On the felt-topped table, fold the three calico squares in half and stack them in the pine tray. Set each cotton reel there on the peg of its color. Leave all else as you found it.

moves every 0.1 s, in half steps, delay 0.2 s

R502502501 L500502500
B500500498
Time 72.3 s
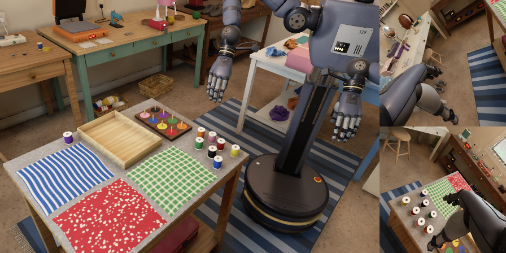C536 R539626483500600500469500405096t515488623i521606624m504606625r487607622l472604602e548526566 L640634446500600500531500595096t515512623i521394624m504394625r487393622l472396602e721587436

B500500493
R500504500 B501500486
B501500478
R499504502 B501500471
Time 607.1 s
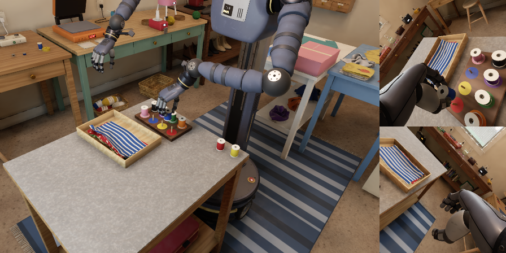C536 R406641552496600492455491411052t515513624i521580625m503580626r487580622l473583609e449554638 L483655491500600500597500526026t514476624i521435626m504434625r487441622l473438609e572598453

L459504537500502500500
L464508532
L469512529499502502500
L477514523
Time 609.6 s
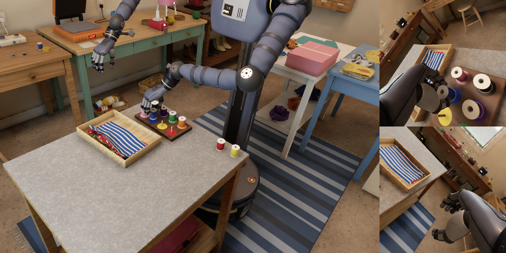C536 R406641552496600492455491411052t515513624i521580625m503580626r487580622l473583609e449554637 L468666504500600500597500524026t514476624i521435626m503434625r487441622l473438609e559603467

L500512500
L500514500
L500514500
L500512500
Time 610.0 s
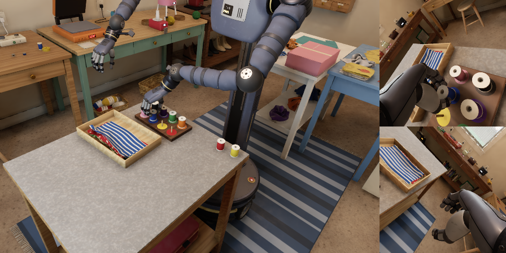C536 R406641552496600492455491411052t515513624i521580625m503580626r487580622l473583609e449554637 L468668505500600500597500524026t514476624i521435626m503434625r487441622l473438609e559604468

L500510500
hold
hold
Lt501489498i500506499m501504499
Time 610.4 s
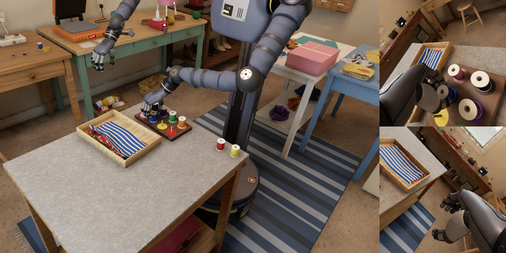C536 R406641552496600492455491411052t515513624i521580625m503580626r487580622l473583609e449554637 L468669505500600500597501524026t514476624i521435626m503434625r487441622l473438609e559604468

Lt500496499i500502499m500501499
Lt500501500i500499500m500499500r500499500l500499500
Lt500502500i500498500m500498500r500497500l500497500
Lt500503500i500497500m500497500r500496500l500496500
Lt500504500i500496500m500496500r500495500l500495500
Lt501508500i500489500m500491500r500487500l500487500
Lt501506500i500491500l500487500
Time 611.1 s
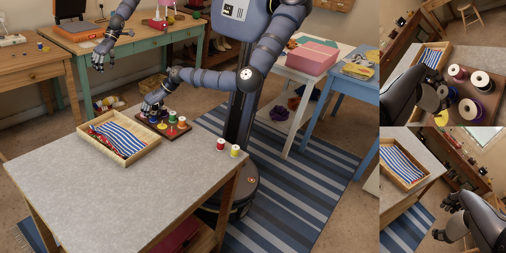C536 R406641552496600492455491411052t515513624i521580625m503580626r487580622l473583609e449554637 L468670505500600500597500524031t514478624i521433626m504432625r487438622l473435609e559604468

Lt501503500r500489500l500490500
Lm500498500
hold
hold
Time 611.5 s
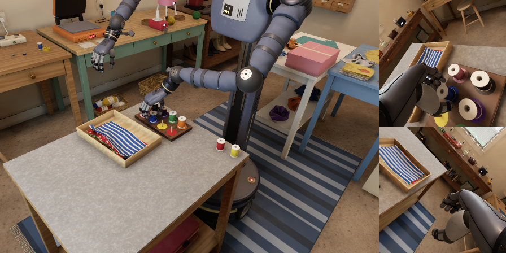C536 R406641552496600492455491411052t515513624i521580625m503580626r487580622l473583609e449554637 L468670505500600500597500524047t515485624i521422626m504423625r487424622l473421610e559604468

hold
L500494500
L500484500
L500476500
L500472500e495484482
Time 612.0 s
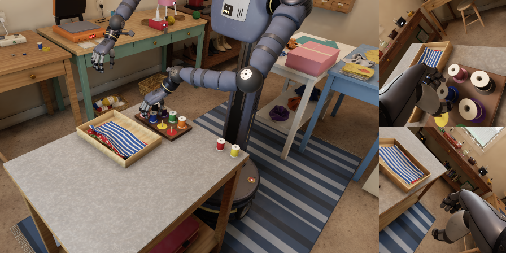C536 R406641552496600492455491411052t515513624i521580625m503580626r487580622l473583609e449554637 L468669505500600500597500524047t515484624i521422626m504423625r487422622l473420610e559604468

L507470496501500498500
L516468494
L531472486
L543478479
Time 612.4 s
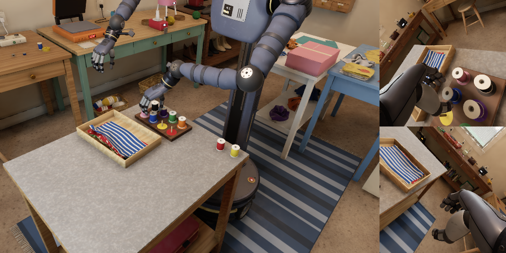C536 R406641552496600492455491411052t515513624i521580625m503580626r487580622l473583609e449554638 L468663504500600500597500524047t515484624i521422626m504423625r487422622l473420610e559602465

L555484471500498500500
L563490467502496501500e556490461
L567498466502496501500e560488462
L565502468500496500500e561488467
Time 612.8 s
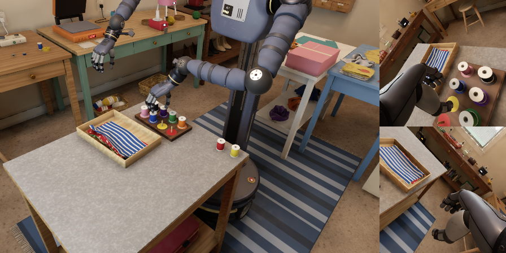C536 R406641552496600492455491411052t515513624i521580625m503580626r487580622l473583609e449554638 L479657499500600500597500525047t515484624i521422626m504423625r487422622l473420610e570600457

L565504468e560488471
L565504468501498498500
L565504468501498498500
L565502466500498500500
